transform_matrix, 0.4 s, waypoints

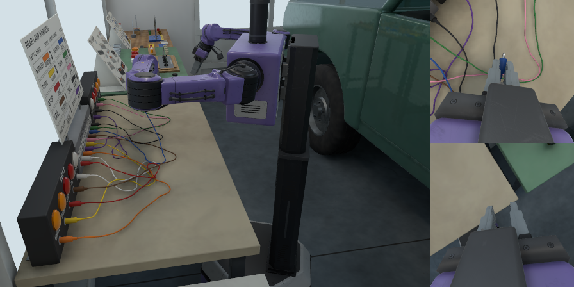R 397 -412 119, 42 0 -91, -1 -100 0, 30. L 503 40 101, 36 -35 -87, -59 -80 8, 12. Base. Camera -80 1283 626, 19 -87 -46, -98 -21 0
right matrix: 0.906 -0.007 0.424 0.397 -0.009 -1.000 0.001 -0.412 0.424 -0.004 -0.906 0.119; gripper: 0.030
left matrix: 0.723 -0.591 0.358 0.503 -0.483 -0.803 -0.351 0.040 0.494 0.081 -0.865 0.101; gripper: 0.012
base: 0.000 0.000 0.000

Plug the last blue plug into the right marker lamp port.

right matrix: 0.906 -0.007 0.424 0.397 -0.008 -1.000 0.001 -0.412 0.424 -0.004 -0.906 0.119
left matrix: 0.722 -0.592 0.358 0.503 -0.483 -0.802 -0.352 0.039 0.495 0.082 -0.865 0.102; gripper: 0.000
base: 0.000 0.000 -0.247
